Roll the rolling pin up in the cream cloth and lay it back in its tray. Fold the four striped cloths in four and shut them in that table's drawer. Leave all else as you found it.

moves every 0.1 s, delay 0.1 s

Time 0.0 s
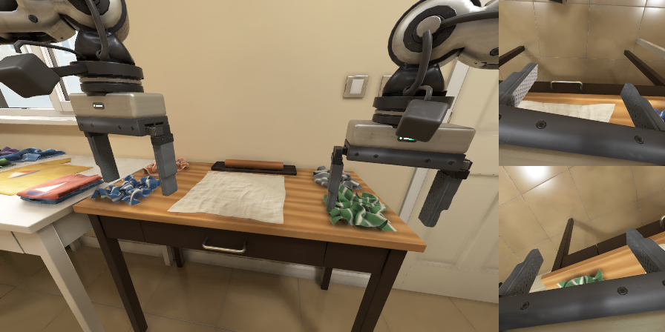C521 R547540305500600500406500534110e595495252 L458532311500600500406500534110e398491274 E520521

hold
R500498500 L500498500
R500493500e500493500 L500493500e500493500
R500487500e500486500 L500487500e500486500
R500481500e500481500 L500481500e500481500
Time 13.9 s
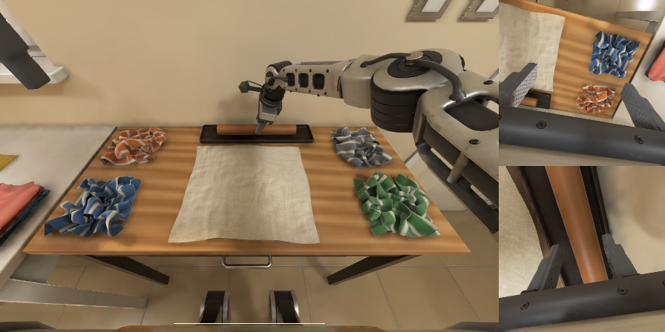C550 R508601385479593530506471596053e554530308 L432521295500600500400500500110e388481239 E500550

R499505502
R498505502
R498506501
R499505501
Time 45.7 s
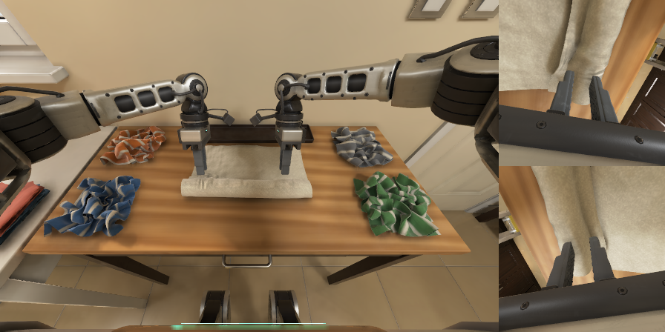C550 R525599329500590457499543590021e574525306 L467599328501590457501457410022e415540301 E500550

R500489505e496493501 L500489505
R500488506e498495500 L500489505
R501489505 L500489506
R500491504 L500491505
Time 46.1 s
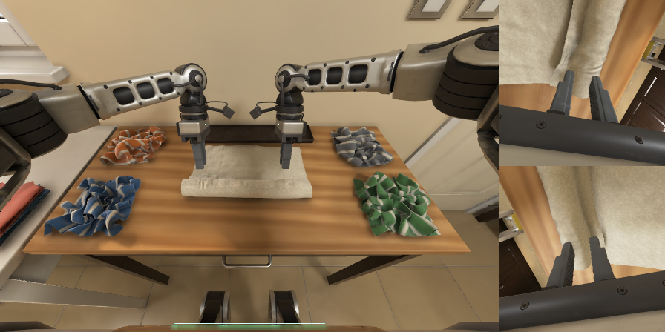C550 R525595331500590457499543590021e573523306 L467594330501590456501456410022e417538302 E500550

R500495503 L500495502
R500497501 L500498501
hold
R500500500
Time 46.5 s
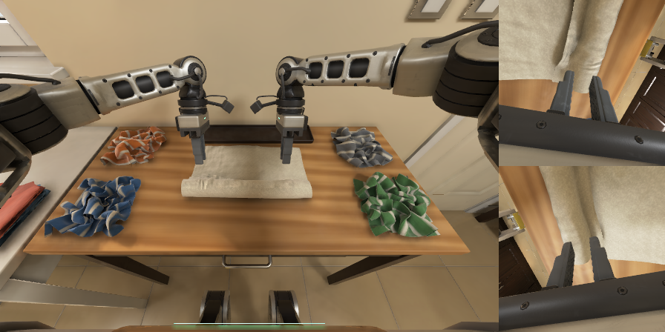C550 R525592332500590457499543590021e572522306 L466592332501590457501457410022e417537303 E500550

L500500500
R500502499501500499505 L500501499502500500505
R500502497505500499500 L501502497505500500500
R500502495509500500507 L501502495508500500505
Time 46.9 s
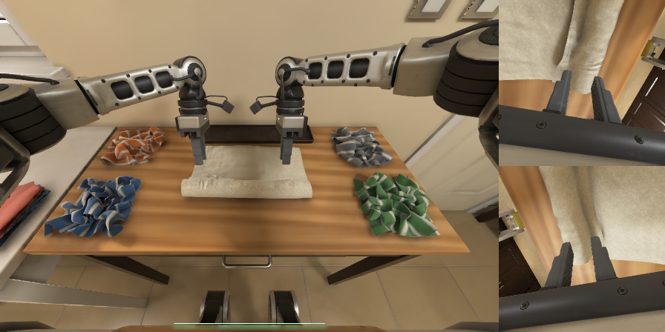C550 R525592332501592460500540592026e574521306 L467592331501592460501460408027e416537302 E500550

R500503493511500501500 L501502494511500500500
R500503492512500500505 L501503493513500501504
R500503492514500500500 L500504492514500501500
R501504491516500500505 L501504491516500500505
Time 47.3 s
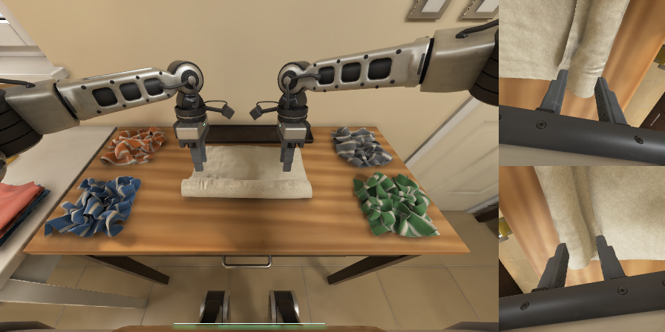C550 R525594329501597475499525597037e579518304 L467593329500597475501475403036e410536299 E500550

R501504490517500500500 L501504491517500500500
R500503489517500500505e509483492 L501504491517501500505e485495491
R500503490517500500500 L501504491517501500500
R500504490516500500505 L502503491517500500505
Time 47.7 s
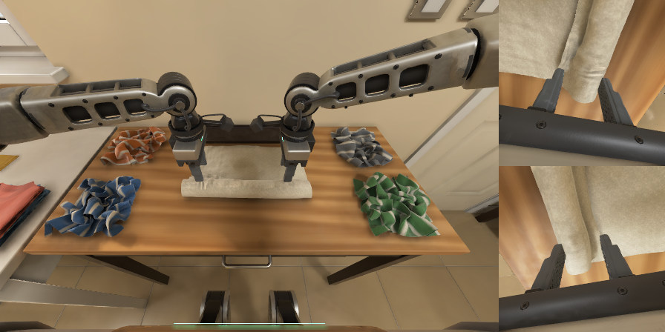C550 R525595324501600505499495600047e586509299 L468595324500600505500505400046e401535294 E500550

R500504490516500500500 L502504490516500500500
R500503490515500500505 L501504491515500500505
R500503491514500500500 L501504492514500500500
R500504493513500500505 L501503493512500500505
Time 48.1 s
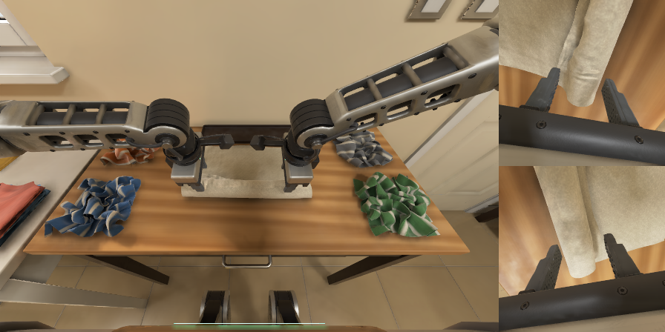C550 R525597320500597525499475597056e586506298 L468597321500597526500526403056e398535292 E500550

R501504494511500500500 L501504494510500500500
R500504495508500500504 L501504496508500501505
R500505497505500500500e495502503 L500505497505500501500
R500505499e497504502 L500505499503500500500
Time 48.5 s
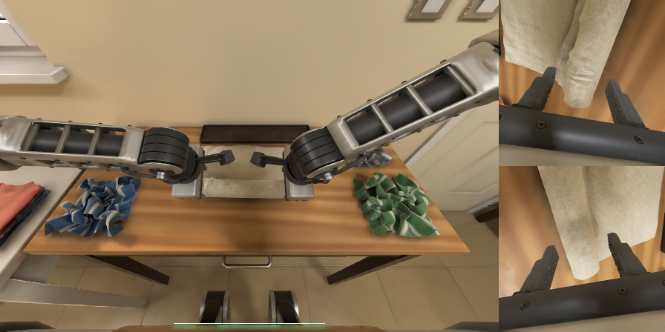C550 R525599317500592540499460592065e584507299 L469599318500592540500540408066e397538291 E500550

R500506501501500500500e501509502 L500507500
R500508502e504513502 L500509502
R500509504e504514502 L500509504
R500510505e501512503 L500510505
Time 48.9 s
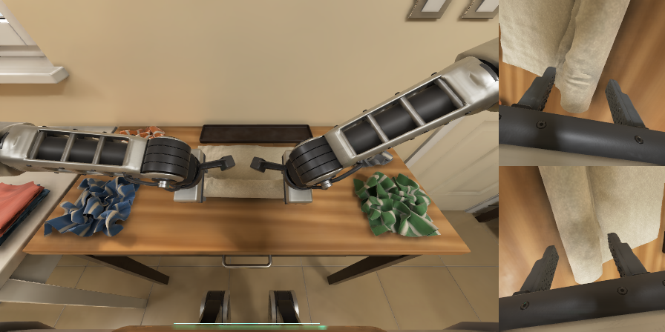C550 R525601318500591541499459591065e585510300 L469601319500591541500541409066e398539291 E500550

R500511505 L500511505
R500511505 L500511505
R500510505 L499510505
R500508504 L500508504
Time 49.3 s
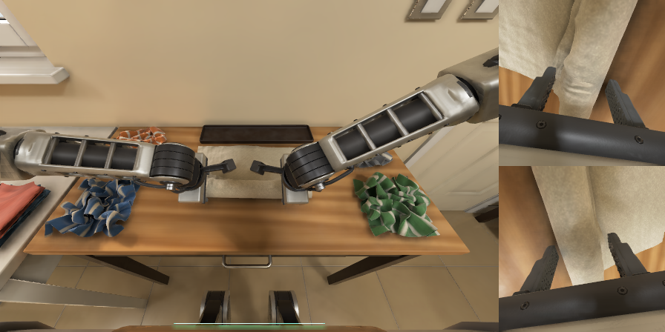C550 R525607320500591540499460591065e585516301 L469607321500591541500541409066e398542291 E500550

R500506503 L500506503
R500504502 L500504502
R500502501
hold
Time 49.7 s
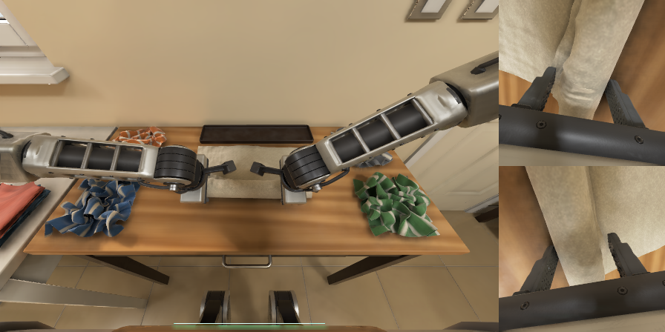C550 R525609322500591540499460591065e584518302 L469609322500591541500541409066e399543291 E500550

hold
R500500500500500500488 L500500500500500500488
R500500499500500500476 L500500499500500500476
hold
R500501498 L500500499
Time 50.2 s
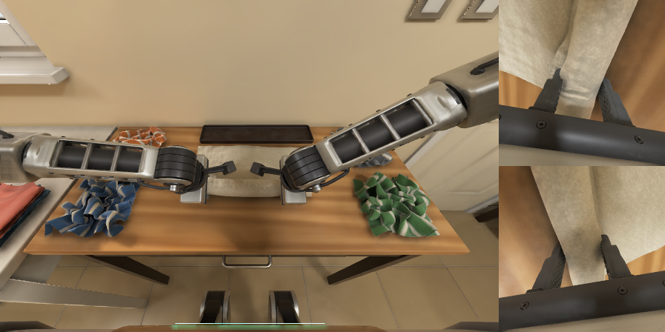C550 R525609321500591541499459591045e584518302 L469609322500591541500541409045e399543291 E500550

R500501498500500500490 L500500499500500500490
R500501498500500500490 L500500499500500500490
R500501498500500500490 L500501499500500500490
hold
